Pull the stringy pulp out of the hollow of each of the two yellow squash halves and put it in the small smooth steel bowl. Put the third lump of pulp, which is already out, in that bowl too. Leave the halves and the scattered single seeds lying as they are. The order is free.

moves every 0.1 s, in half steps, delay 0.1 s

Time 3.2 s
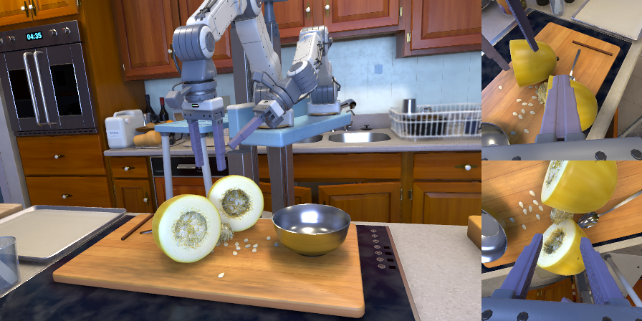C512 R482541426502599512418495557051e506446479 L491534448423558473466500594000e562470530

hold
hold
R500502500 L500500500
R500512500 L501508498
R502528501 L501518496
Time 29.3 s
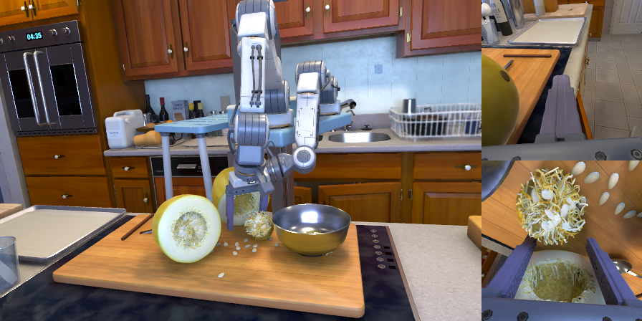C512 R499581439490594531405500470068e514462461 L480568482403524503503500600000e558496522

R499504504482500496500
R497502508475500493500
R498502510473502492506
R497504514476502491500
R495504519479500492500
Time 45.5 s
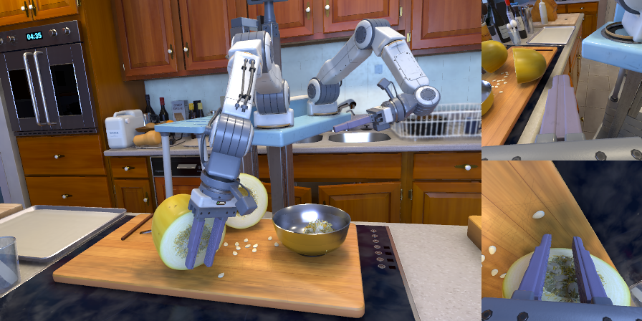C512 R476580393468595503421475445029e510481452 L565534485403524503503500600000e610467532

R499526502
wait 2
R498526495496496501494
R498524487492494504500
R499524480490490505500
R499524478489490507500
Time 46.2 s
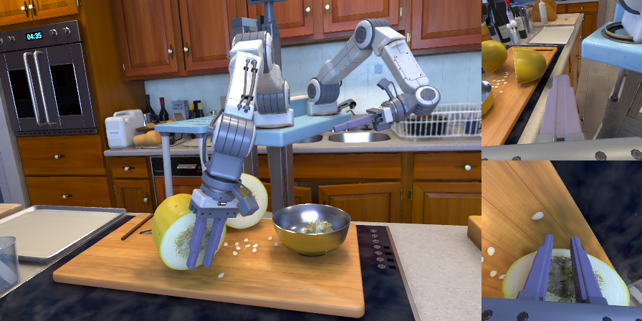C512 R476580392466594501422472444023e511481452 L565534485403524503503500600000e610467532

R500526483493490506500
R503528486502492505500
R506532489509494505500
R505532491509496503500
R502530494508498503500
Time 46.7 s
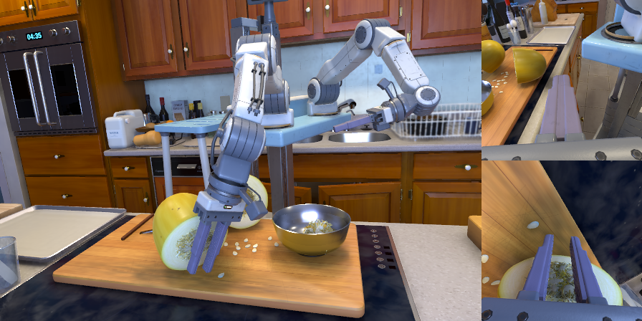C512 R477581388461592500427469439023e513486450 L565534485403524503503500600000e610467532

R498526499
hold
hold
hold
hold
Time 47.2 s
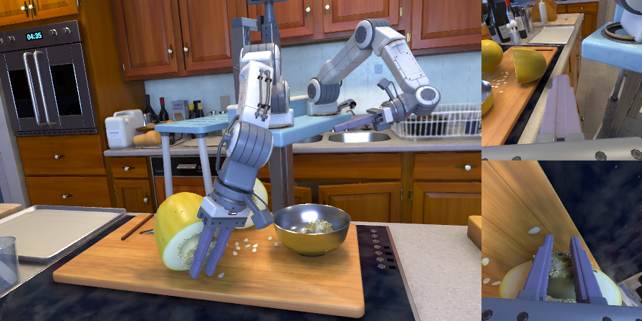C512 R477581387459591503428470438023e514488449 L565534485403524503503500600000e610467532

R494518504488498491500
R493514506479500488500
R492510510472500483500
R491510512471500481500
R491510512469500480497
R491508512467500479509
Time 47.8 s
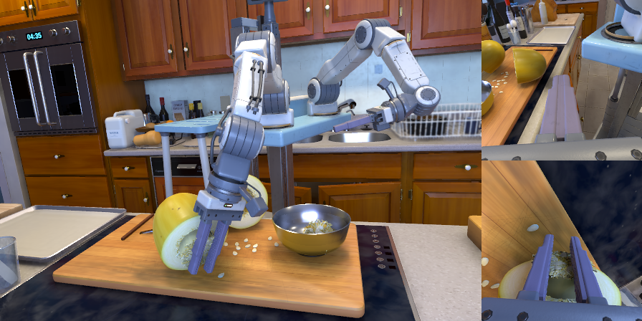C512 R477580388466594492425467442023e510478453 L565534485403524503503500600000e610467532

R491508512465500479500
R491510512464500476500
R493510512464500476500
R492510510465500479500
R493512506
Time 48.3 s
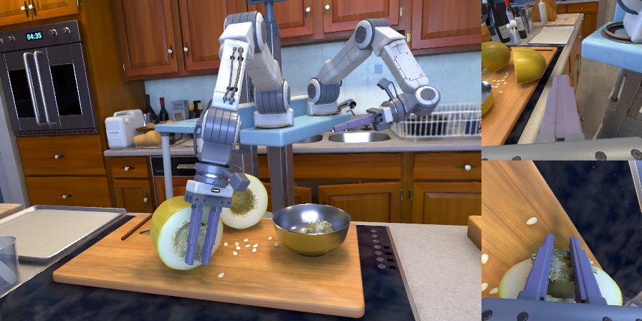C512 R475577390479593472420466450022e504467461 L565534485403524503503500600000e610467532

R495516502484500492500
hold
hold
R503522499
hold
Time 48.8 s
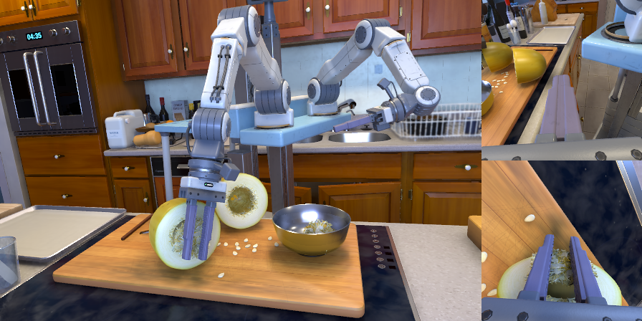C512 R474576391482592465419466453022e503465462 L565534485403524503503500600000e610467532

R501502498500500500500
hold
R501500498
R501500498
hold
R500500500498500499540
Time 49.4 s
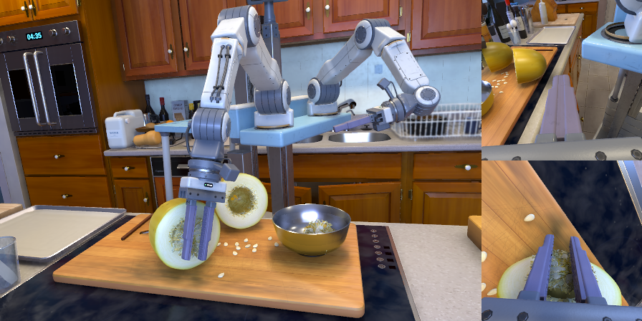C512 R474576391482592465419466452022e503465462 L565534485403524503503500600000e610467532

R500500500500500500540
R500502500500500500540
R501502498500500500523
hold
hold
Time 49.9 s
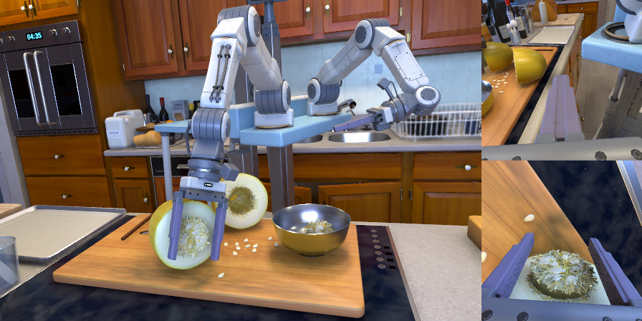C512 R474576391482592465419466452077e503465462 L565534485403524503503500600000e610467532

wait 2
R499506504
R494520511507504505500
R489532519517508511500
R482538525524512515500
R480536525526512516500
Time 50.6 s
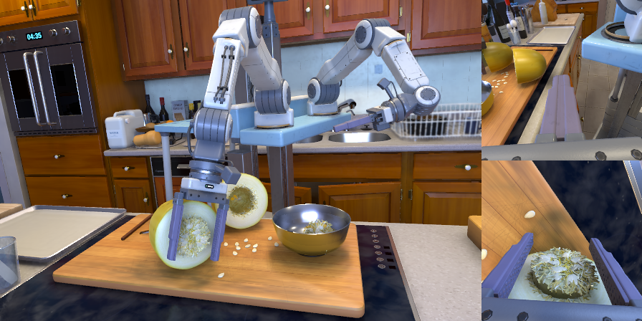C512 R473577393476593473419466452077e505467460 L565534485403524503503500600000e610467532

R483530517
R490526511509506505500
hold
hold
hold
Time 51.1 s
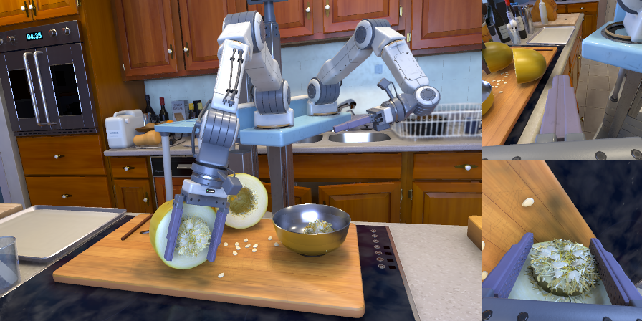C512 R471578395471594482419466453077e506469459 L565534485403524503503500600000e610467532

hold
R492522499497500503496
R488522498495502507500
R490522498495500507496
R494522500496500505500
R496524501497500503496
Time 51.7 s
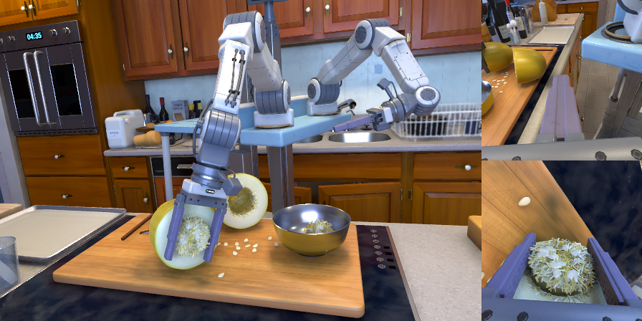C512 R470578395468593481420463453070e506469459 L565534485403524503503500600000e610467532

hold
R496524501498500499496
hold
R496524501498500499496
hold
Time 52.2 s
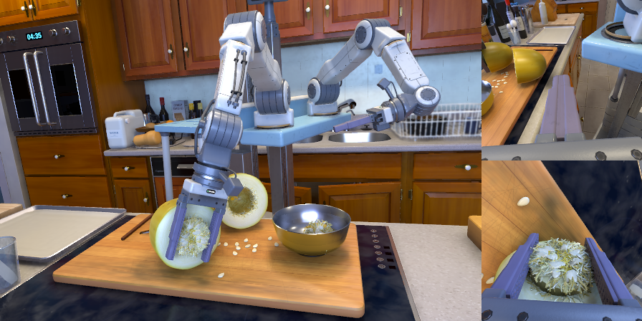C512 R470578395467593481420462453061e506469459 L565534485403524503503500600000e610467532

R495524502498500499496
hold
R495524502498500499496
hold
R495524502497500501505
R495522502492500497500
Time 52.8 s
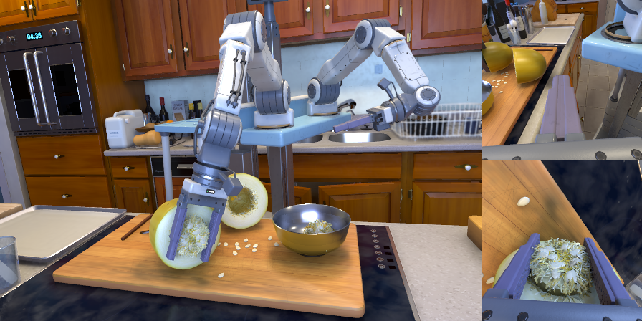C512 R470578395467593481420462453059e506469459 L565534485403524503503500600000e610467532

R494520504486500493500
R493516506481500489500
R493514508479500488500
R493512508482500491500
R495512507488500493500
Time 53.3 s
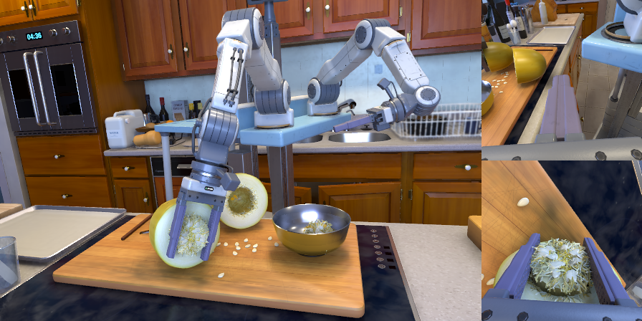C512 R470577395471592474418462456059e505466461 L565534485403524503503500600000e610467532

R496510505
R497508501
R502506494
R508504484
R514502473
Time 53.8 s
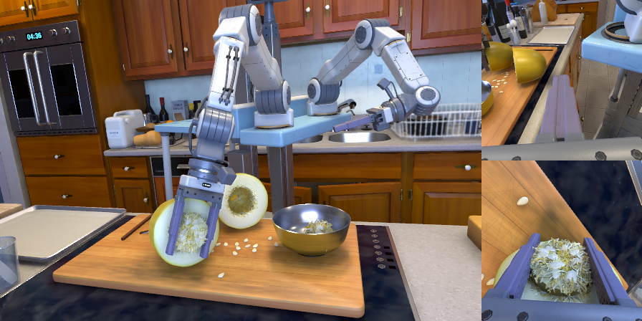C512 R470576396473592471418462458059e504465462 L565534485403524503503500600000e610467532

R519498465
R523490460
R527482456
R532462460
R538440467
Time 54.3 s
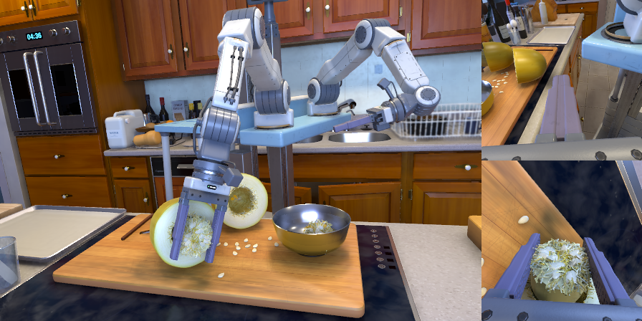C512 R474575389473592470418462458059e507467460 L565534485403524503503500600000e610467532

R556416482503500499500
R575408504507500494500
R602426529513502488505
R621454553517504483500
R633480568523504479500
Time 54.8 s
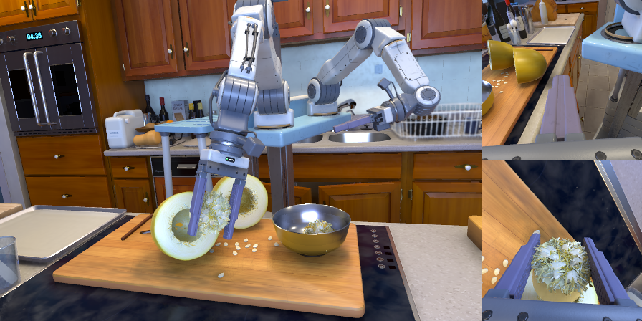C512 R488560388476593474416467457058e515458464 L565534485403524503503500600000e610467532

R638494576523504477500
R639498579525504477500
R639500579525504477500
R634500577523504477500
R623502571523504479500
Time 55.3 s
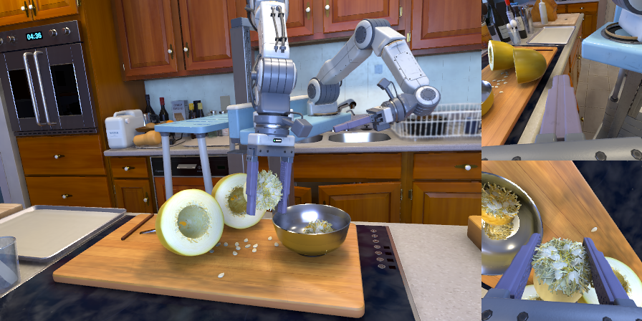C512 R515559402490599489411486456058e525452468 L565534485403524503503500600000e610467532

R598500557518504481500
R570500541513504488500
R540500523507502492500
hold
hold
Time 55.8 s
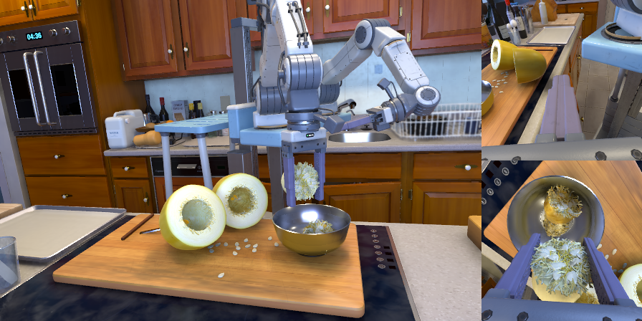C512 R531559411500600499409499457058e529450470 L565534485403524503503500600000e610467532

R501498503
hold
hold
R500512500
R500528500
